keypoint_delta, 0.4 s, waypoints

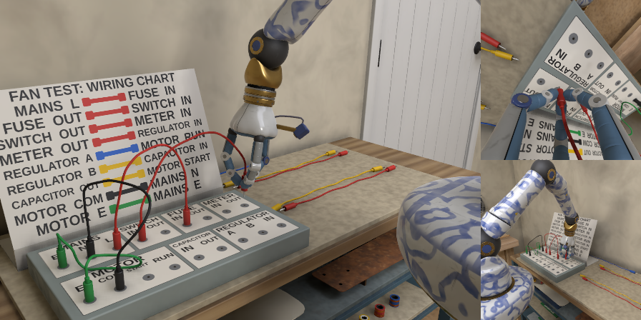R 8 341 838, -17 97 -15, -67 -23 -71, 7, tips 0 -13 146, 10 7 145, -8 5 144. Base. Camera 461, 0 34 94, 100 0 0

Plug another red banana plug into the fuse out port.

R429509475500500503513505509t500513493i483489488m516493489 B500500500
